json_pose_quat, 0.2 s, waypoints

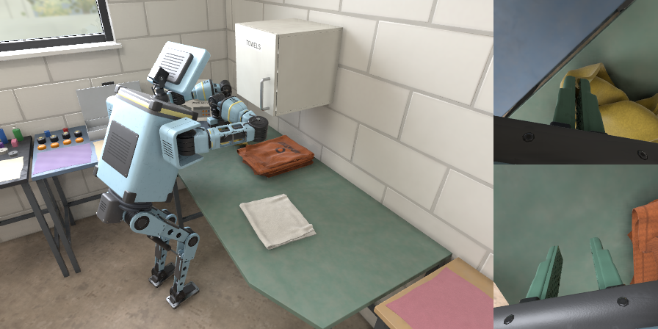R 397 -82 159, 1 0 -100, 95 -31 0, 33. L 683 165 121, 9 9 -99, 28 -96 -7, 4. Base. Camera -628 -1294 950, 61 60 -52, 69 -72 -1
{"right": {"position": [0.397, -0.082, 0.159], "rotation": [0.000, 0.808, 0.589, 0.003], "gripper": 0.033}, "left": {"position": [0.683, 0.165, 0.121], "rotation": [0.041, -0.988, -0.140, -0.053], "gripper": 0.004}, "base": [0.000, 0.000, 0.000]}

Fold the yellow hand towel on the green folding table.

{"left": {"position": [0.680, 0.177, 0.133], "rotation": [0.026, -0.977, -0.205, -0.052], "gripper": 0.002}}
